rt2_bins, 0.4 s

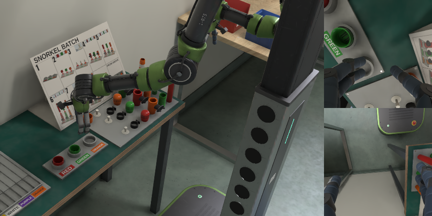R 334 -260 972, 0 0 -100, 0 100 0, 126, tips 0 -75 146, 12 74 147, -12 74 147. L 474 355 829, -2 1 -100, 86 -51 -2, 42, tips 0 30 145, 12 -29 147, -12 -29 147. Base. Camera -468 1309 1984, 42 -67 -62, -80 -60 10

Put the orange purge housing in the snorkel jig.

0 128 128 128 128 128 128 0 128 128 128 128 128 128 128 128 128 154 82 129 126 126 122 170 128 128 128 128 128 128 128 128 128 128 128 128
